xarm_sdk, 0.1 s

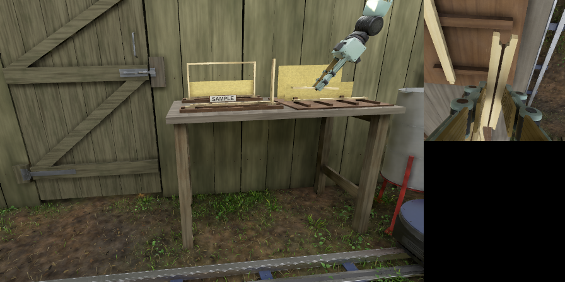R 526 -471 916, 57 -20 -80, 33 94 0, 26. Base. Camera 1434 490 1007, -31 -90 -30, -94 33 -3
arm.set_servo_cartesian([526.0, -470.9, 916.3, 179.9, 37.2, 160.8])
arm.set_gripper_position(124)
base.move(0.0, 0.0, 0.0)

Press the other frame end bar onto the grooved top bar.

arm.set_servo_cartesian([568.3, -443.4, 942.3, 174.5, 37.5, 149.0])
arm.set_gripper_position(0)
base.move(0.1, 0.0, 0.0)
